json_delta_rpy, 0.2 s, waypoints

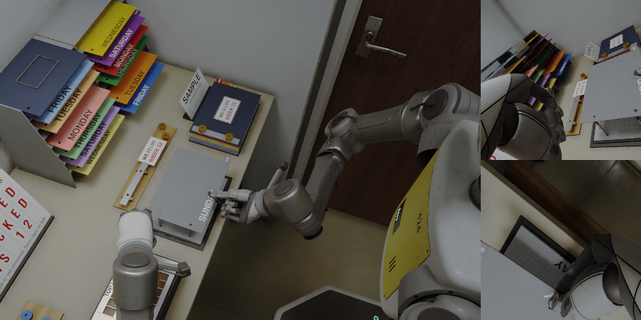R 526 -104 78, 99 0 -14, -14 -5 -99, 0, tips 18 47 133, 18 57 135, 7 49 68, -11 47 60. L 618 90 161, 13 -23 -96, -49 83 -27, 0, tips 25 -66 94, 24 -59 109, 6 -43 69, -11 -41 63. Base. Camera 346 483 1128, 12 -56 -82, -95 -31 8

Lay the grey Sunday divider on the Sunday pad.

{"right": {"position": {"x": -0.5, "y": -0.8, "z": 0.2}, "rotation": {"roll": 0.2, "pitch": -0.1, "yaw": 0.0}, "thumb": {"thumb_x": 5.0, "thumb_y": 40.0, "thumb_z": -24.0}, "index": {"index_x": 9.0, "index_y": -43.0, "index_z": -29.0}, "middle": {"middle_x": 0.0, "middle_y": 0.0, "middle_z": 0.3}, "ring": {"ring_x": 0.0, "ring_y": -0.6, "ring_z": 0.4}}, "left": {"position": {"x": 0.0, "y": -0.1, "z": 0.1}, "thumb": {"thumb_x": -2.0, "thumb_y": 3.0, "thumb_z": 10.0}, "index": {"index_x": -1.0, "index_y": 8.3, "index_z": -34.6}, "middle": {"middle_x": 0.0, "middle_y": 0.1, "middle_z": 0.0}, "ring": {"ring_x": 0.0, "ring_y": 0.0, "ring_z": -0.1}}, "base": {"forward": -0.1, "left": -0.1, "turn_left": 0.0}}
